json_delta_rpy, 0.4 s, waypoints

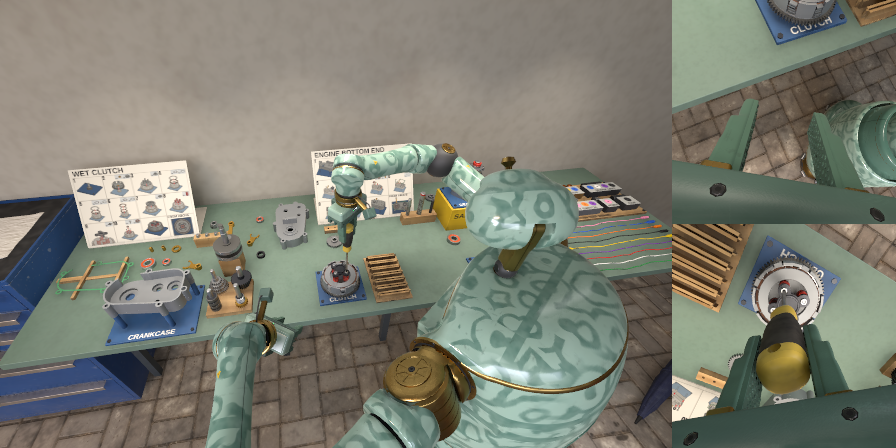R 467 4 261, 0 0 -100, -10 99 0, 32. L 403 274 175, 23 -63 -74, -94 -34 0, 42. Base. Camera 34 467 865, 54 -52 -67, -70 -71 -1

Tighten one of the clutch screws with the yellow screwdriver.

{"right": {"position": {"x": -0.1, "y": -1.4, "z": -3.5}, "rotation": {"roll": 0.9, "pitch": -0.2, "yaw": -56.2}, "grip": 0.20}, "left": {"position": {"x": 0.7, "y": 0.0, "z": 0.0}}, "base": {"forward": -0.1, "left": -0.1, "turn_left": 0.0}}
